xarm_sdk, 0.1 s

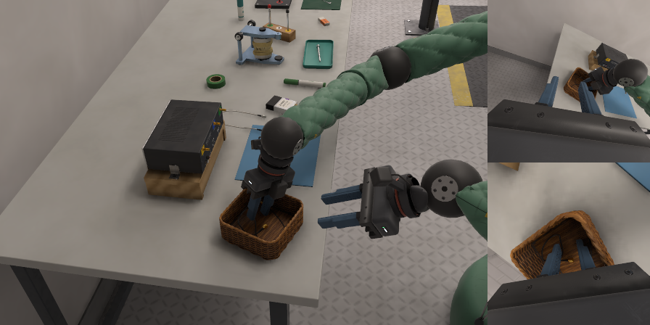R 900 290 876, 27 11 -96, -68 -68 -27, 30. L 747 472 1076, 87 -18 -47, -10 -98 19, 40. Camera 768 1096 1710, 15 -75 -64, -99 -13 -7
right.set_servo_cartesian([899.7, 290.5, 875.5, -164.1, -6.2, -46.9])
right.set_gripper_position(235)
left.set_servo_cartesian([747.4, 472.1, 1075.6, 158.0, -59.7, 13.5])
left.set_gripper_position(306)

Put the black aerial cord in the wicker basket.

right.set_servo_cartesian([899.5, 290.8, 875.6, -164.1, -6.2, -46.8])
left.set_servo_cartesian([747.3, 472.3, 1075.6, 158.0, -59.8, 13.6])
